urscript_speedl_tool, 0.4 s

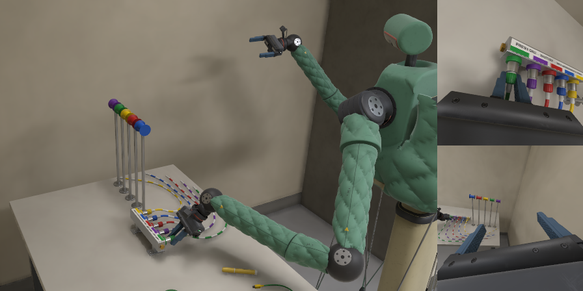R 213 471 2228, -91 7 -40, -39 -43 81, 110. L -114 1005 1368, -65 74 -15, -52 -29 81, 18. Camera 1855, 2 41 91, 100 -5 0

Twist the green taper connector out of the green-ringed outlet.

speedl(in_tool([0.000, 0.000, 0.000, 0.00, 0.00, 0.00]), a=5) # right
rq_move(0) # right
speedl(in_tool([-0.005, 0.000, -0.001, -0.25, -0.01, -0.21]), a=5) # left
rq_move(255) # left
